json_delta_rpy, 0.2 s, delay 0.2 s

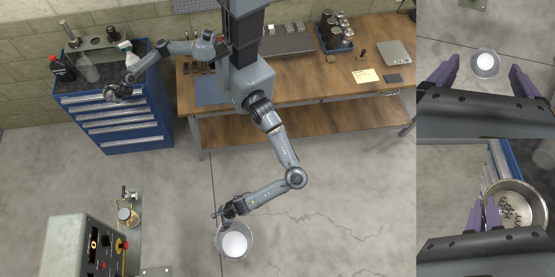R 669 -526 1034, 57 -54 -62, -48 -83 28, 10. L 434 473 852, 37 -7 -92, -38 -92 -8, 94. Base. Camera 552 845 2495, -17 -46 -87, -87 49 -9

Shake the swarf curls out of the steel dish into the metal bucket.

{"right": {"position": {"x": -5.8, "y": 40.6, "z": -23.9}, "rotation": {"roll": -0.1, "pitch": 0.4, "yaw": 6.7}, "grip": 0.00}}
